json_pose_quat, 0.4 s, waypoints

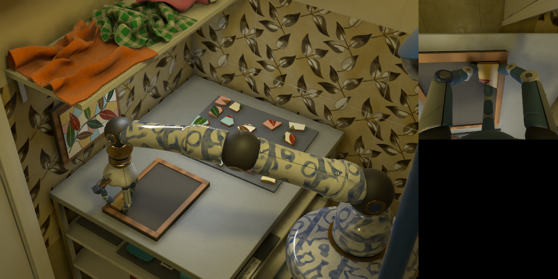R 665 228 30, 7 4 -100, 86 -52 4, 41, tips 0 -29 146, 24 14 146, -25 15 146. Base. Camera -162 1028 1206, 42 -63 -65, -84 -55 -1
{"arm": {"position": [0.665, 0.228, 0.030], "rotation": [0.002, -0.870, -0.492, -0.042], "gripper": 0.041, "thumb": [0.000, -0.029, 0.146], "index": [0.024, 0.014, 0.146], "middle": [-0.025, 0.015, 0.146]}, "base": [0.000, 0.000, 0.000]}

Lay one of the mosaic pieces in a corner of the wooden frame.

{"arm": {"rotation": [0.002, -0.870, -0.491, -0.042], "gripper": 0.046, "thumb": [0.000, -0.031, 0.147], "index": [0.027, 0.015, 0.147], "middle": [-0.027, 0.015, 0.146]}}
